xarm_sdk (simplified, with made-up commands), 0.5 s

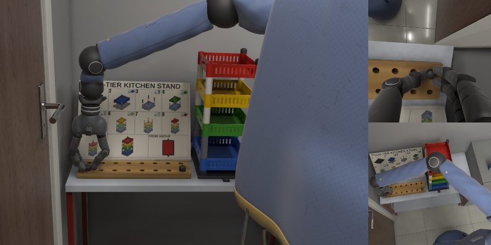R 815 283 44, 2 5 -100, 40 91 6, 13, tips 0 -18 177, 15 17 179, -15 16 179. Camera -477 667 641, 82 -47 -31, -48 -87 5
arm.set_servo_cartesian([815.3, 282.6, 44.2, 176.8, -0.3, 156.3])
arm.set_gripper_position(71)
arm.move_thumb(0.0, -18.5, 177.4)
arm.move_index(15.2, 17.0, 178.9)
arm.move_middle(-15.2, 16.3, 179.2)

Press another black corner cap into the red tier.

arm.set_servo_cartesian([814.8, 283.8, 44.1, 176.6, -0.3, 156.4])
arm.set_gripper_position(0)
arm.move_thumb(0.0, 11.2, 161.6)
arm.move_index(15.2, -7.9, 167.3)
arm.move_middle(-15.2, -7.3, 167.4)
